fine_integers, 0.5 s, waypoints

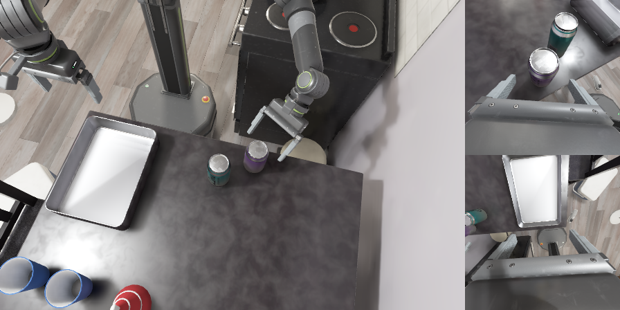R 607 110 315, 0 0 -100, 0 -100 0, 110. L 516 565 100, 58 -36 -73, -53 -85 1, 110. Camera 916 527 891, -39 -6 -92, -23 97 4
60682,11030,31491,31395,-25,-38,11000,51577,56519,10044,26403,-7471,10401,11000

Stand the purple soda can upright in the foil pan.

60598,11075,31524,31406,-19,-20,11000,54781,54319,6156,26450,-7583,10360,6472
